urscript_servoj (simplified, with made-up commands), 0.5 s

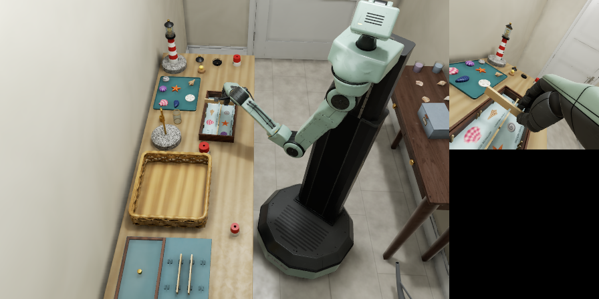R joints 79 14 112 -35 -88 51, 81 -581 134, -4 -27 -96, -73 -65 21, 0, tips 19 45 148, 30 65 150, 8 64 150, -13 52 67. Torso joints 633. Base. Camera 1151 342 1522, -47 -41 -79, -65 76 0
servoj([1.3722, 0.2368, 1.9465, -0.6181, -1.5286, 0.8881])
rq_move(254)
set_thumb([0.019, 0.045, 0.148])
set_index([0.030, 0.065, 0.150])
set_middle([0.008, 0.064, 0.150])
set_ring([-0.013, 0.052, 0.067])
set_torso([0.633])
set_base([0.000, 0.000, 0.0000])

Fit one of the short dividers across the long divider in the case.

servoj([1.4880, 0.4280, 1.5937, -0.6032, -1.5926, 0.8629])
set_thumb([0.021, 0.057, 0.145])
set_index([0.029, 0.059, 0.148])
set_middle([0.007, 0.057, 0.146])
set_base([0.000, 0.000, 0.0002])
